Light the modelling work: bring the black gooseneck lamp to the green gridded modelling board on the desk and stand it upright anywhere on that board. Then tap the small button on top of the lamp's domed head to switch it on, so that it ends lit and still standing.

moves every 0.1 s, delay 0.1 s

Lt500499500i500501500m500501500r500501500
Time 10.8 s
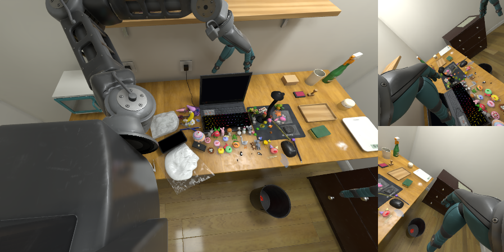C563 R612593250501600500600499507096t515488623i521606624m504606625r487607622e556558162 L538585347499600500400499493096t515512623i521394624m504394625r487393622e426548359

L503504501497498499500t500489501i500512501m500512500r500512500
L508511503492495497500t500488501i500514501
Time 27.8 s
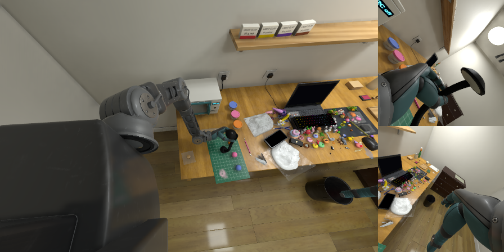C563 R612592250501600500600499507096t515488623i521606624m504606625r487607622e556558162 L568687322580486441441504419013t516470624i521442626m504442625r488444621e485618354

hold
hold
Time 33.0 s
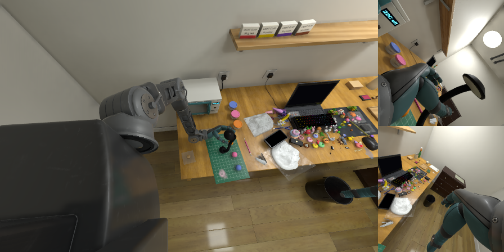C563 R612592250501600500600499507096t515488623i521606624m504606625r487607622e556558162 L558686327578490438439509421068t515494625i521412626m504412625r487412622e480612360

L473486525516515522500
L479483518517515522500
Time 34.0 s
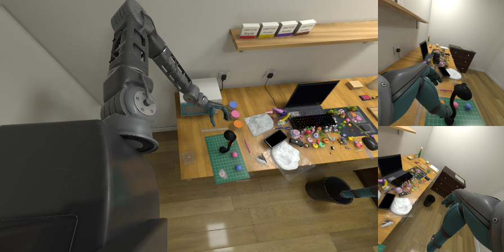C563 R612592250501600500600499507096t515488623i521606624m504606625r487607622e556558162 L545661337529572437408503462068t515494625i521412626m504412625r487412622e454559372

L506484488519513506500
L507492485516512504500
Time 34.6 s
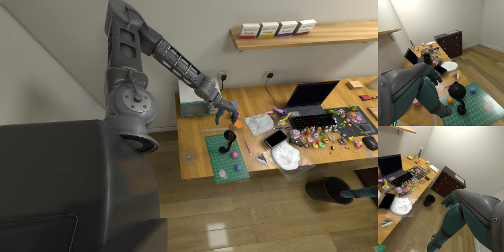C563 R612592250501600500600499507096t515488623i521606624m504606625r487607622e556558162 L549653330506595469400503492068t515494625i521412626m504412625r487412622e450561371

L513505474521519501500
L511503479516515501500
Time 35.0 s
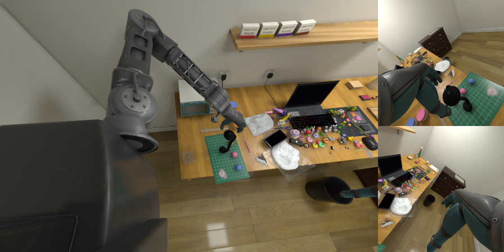C563 R612592250501600500600499507096t515488623i521606624m504606625r487607622e556558162 L555655321500600498402500520068t515494625i521412626m504412625r487412622e463569373

L500500499501501500500
hold
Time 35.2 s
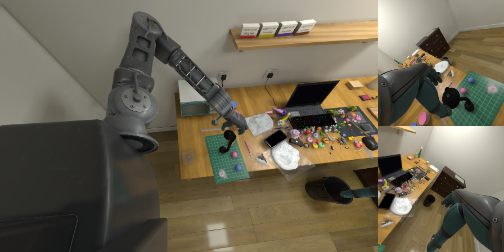C563 R612592250501600500600499507096t515488623i521606624m504606625r487607622e556558162 L555655320500600500402500522068t515494625i521412626m504412625r487412622e463569373

hold
hold
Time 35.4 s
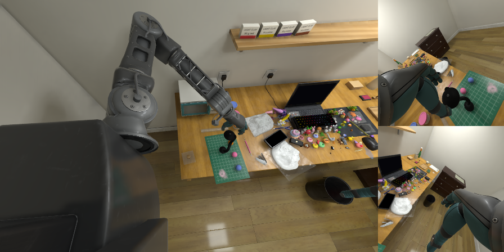C563 R612592250501600500600499507096t515488623i521606624m504606625r487607622e556558162 L555655320500600500402500522068t515494625i521412626m504412625r487412622e463569373

hold
L499501500
hold
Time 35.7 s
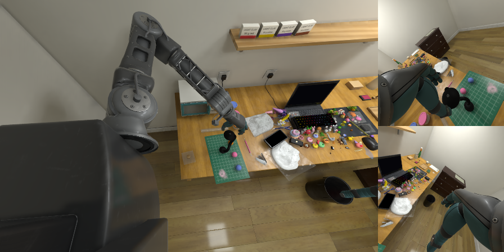C563 R612592250501600500600499507096t515488623i521606624m504606625r487607622e556558162 L555655320500600500402500522068t515494625i521412626m504412625r487412622e463569373

hold
hold
Lt501500500
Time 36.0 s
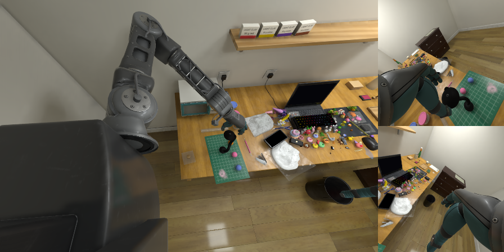C563 R612592250501600500600499507096t515488623i521606624m504606625r487607622e556558162 L555655320500600500402500522068t515494625i521412626m504412625r487412622e463569373

Lt520489501i501491498m500495501r500498500
Lt545467493i502473493m500480501r500487499
Lt553443476i504456481m500457493r498468494
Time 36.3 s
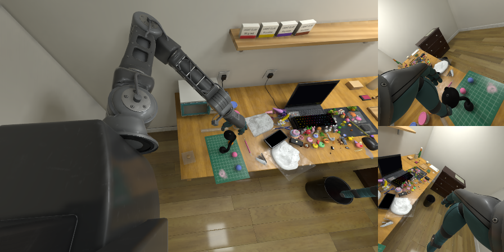C563 R612592250501600500600499507096t515488623i521606624m504606625r487607622e556558162 L555655320500600500402500522067t520492625i521410625m504411626r487412622e463569373

Lt533429459i504459476m500450483r497460487
Lt497432456i503477483m501463481r496465483
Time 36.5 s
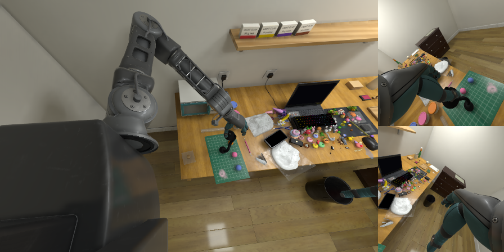C563 R612592250501600500600499507096t515488623i521606624m504606625r487607622e556558162 L555655320500600500402500522063t560464618i523384618m504389626r487396621e463569373

Li502491492r497476483
Lt484481488i501496496
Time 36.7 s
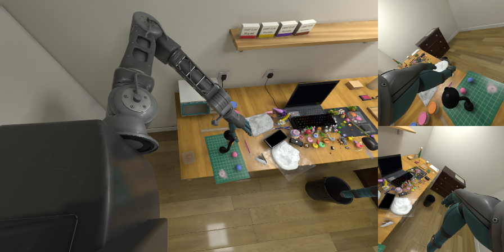C563 R612592250501600500600499507096t515488623i521606624m504606625r487607622e556558162 L555655320500600500402500522041t574416586i526362603m504357612r484369610e463569373

Lt495500502i496510509m499509507r500497497
Lt497515510i491541525m499548519r501523515
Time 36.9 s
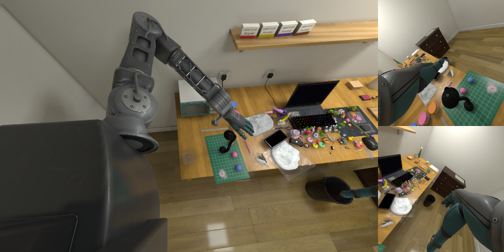C563 R612592250501600500600499507096t515488623i521606624m504606625r487607622e556558162 L555655320500600500402500522027t559398575i526359600m505352607r483358601e463569373

Lt489529513i491573526m500590498r504575514
Lt477540507i496575513m502585464r507596478
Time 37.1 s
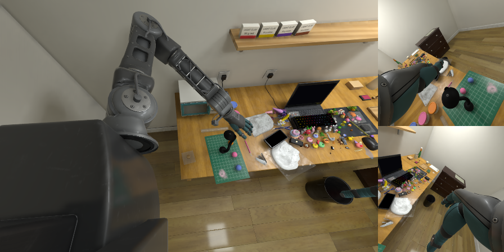C563 R612592250501600500600499507096t515488623i521606624m504606625r487607622e556558162 L555655320500600500402500522015t557402580i522374613m504369619r483364605e463569373

Lt469541496i500552500m503551451r506570450
Lt477529495i501525496m502515468r504526454
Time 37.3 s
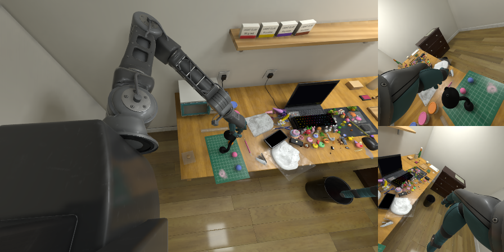C563 R612592250501600500600499507096t515488623i521606624m504606625r487607622e556558162 L555655320500600500402500522000t540431587i517437628m505450596r488449600e463569373

Lt487517495i500507498r501503480
Lt494504497m500501496r500500494
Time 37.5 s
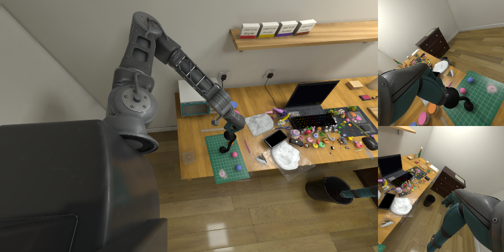C563 R612592250501600500600499507096t515488623i521606624m504606625r487607622e556558162 L555655320500600500402500522000t526452583i517448626m506456577r490460569e463569373

L500502500t498502499i500503499m500500498
L500507501t498501499
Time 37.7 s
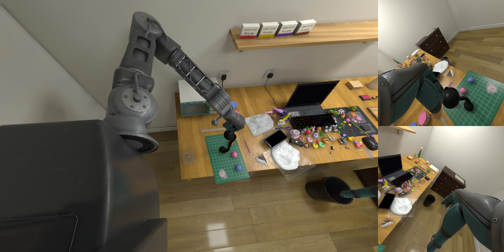C563 R612592250501600500600499507096t515488623i521606624m504606625r487607622e556558162 L555655320500600500402500522000t523455582i517451625m506457576r490460567e463569373

L501512502
L501512502
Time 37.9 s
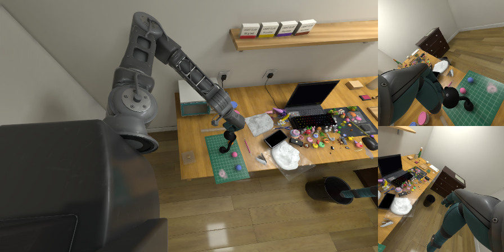C563 R612592250501600500600499507096t515488623i521606624m504606625r487607622e556558162 L555657320500600500402500522000t522456581i517452624m506456574r490460566e464570373

L501510501
L500509500
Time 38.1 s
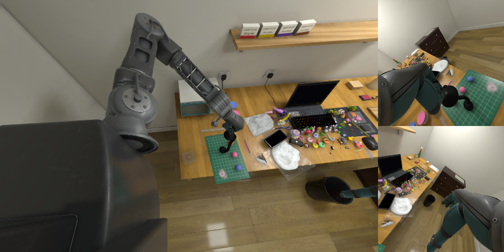C563 R612592250501600500600499507096t515488623i521606624m504606625r487607622e556558162 L555659320500600500402500522000t521456581i517453624m506456574r490460566e465570373

L500508500
L500505500
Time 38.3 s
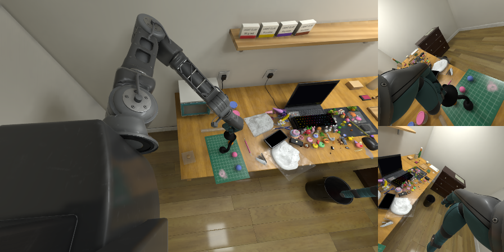C563 R612592250501600500600499507096t515488623i521606624m504606625r487607622e556558162 L555661321500600500402500522000t521456581i517453624m506456574r490460566e466571373

L499503500
L498498500
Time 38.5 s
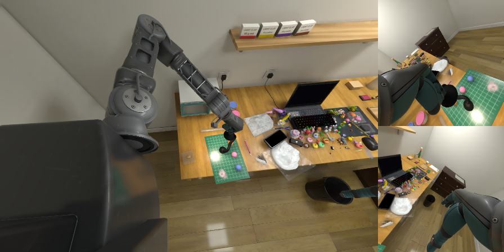C563 R612592250501600500600499507096t515488623i521606624m504606625r487607622e556558162 L555661321500600500402500522000t521456581i518454624m506456574r490460566e466571373

L498491500
L499481500i500497501
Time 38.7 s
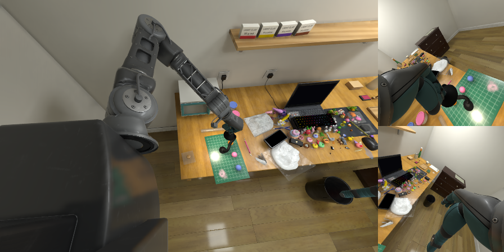C563 R612592250501600500600499507096t515488623i521606624m504606625r487607622e556558162 L555661321500600500402500522000t521456581i517454624m506456574r490460566e465571373

L503473497i500498501
L513471486i500499500
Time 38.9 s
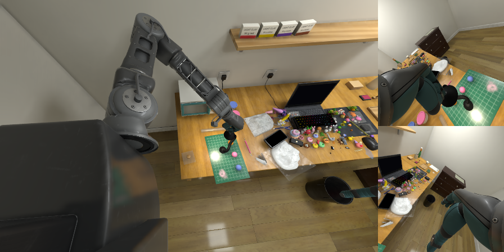C563 R612592250501600500600499507096t515488623i521606624m504606625r487607622e556558162 L555658320500600500402500522000t521456581i517453624m506456574r490460566e464570373

L522472474
L527472466
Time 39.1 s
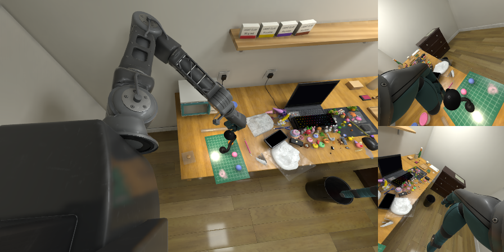C563 R612592250501600500600499507096t515488623i521606624m504606625r487607622e556558162 L556652319500600500402500522000t521456581i517452625m506456574r490460566e464569373

L527473468
L522478474
